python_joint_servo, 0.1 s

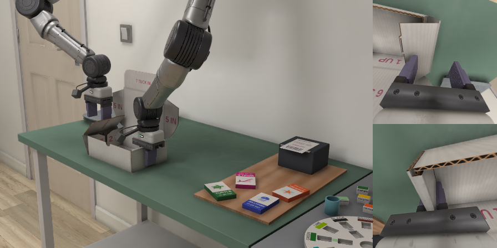R joints -39 15 -54 85 -29 -53 69, -107 -69 823, 0 0 -100, -2 100 0, 9. L joints -49 37 -52 113 -24 -59 72, -110 185 924, 0 0 -100, -2 100 0, 70. Torso joints 652. Base. Camera -997 -1097 1339, 69 67 -28, 70 -72 1
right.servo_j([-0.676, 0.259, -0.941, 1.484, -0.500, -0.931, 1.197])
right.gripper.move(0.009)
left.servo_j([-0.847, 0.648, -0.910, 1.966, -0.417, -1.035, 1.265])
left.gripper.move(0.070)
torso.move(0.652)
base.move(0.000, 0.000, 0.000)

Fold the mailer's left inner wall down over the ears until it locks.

right.servo_j([-0.670, 0.256, -0.940, 1.471, -0.498, -0.921, 1.198])
right.gripper.move(0.007)
left.servo_j([-0.819, 0.567, -0.927, 1.908, -0.435, -1.049, 1.243])
